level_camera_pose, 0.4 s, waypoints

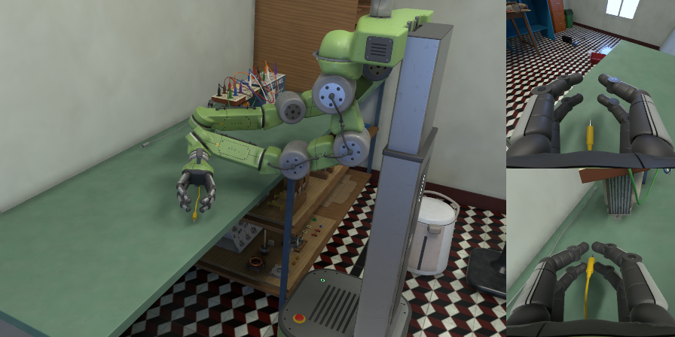R -167 678 1743, -4 44 90, 97 24 -7, 3, tips 18 -9 146, 18 10 147, -18 11 147, -18 -13 147. L -140 666 1120, 3 36 -93, -100 -7 -6, 22, tips 18 19 147, 18 -19 147, -18 -19 147, -18 19 147. Base. Camera 742, 1 44 90, 100 -3 0
R458670686496544590597524493003t500500500i500500500m500500500r500500500 L465666530503536407400493494022t500500500i500500500m500500500r500500500 B500500500

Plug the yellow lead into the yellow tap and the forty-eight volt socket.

R461665684504557582588537470003t500501500m500492497r500509498 L463669541500529404400494498022m500499500r500501500
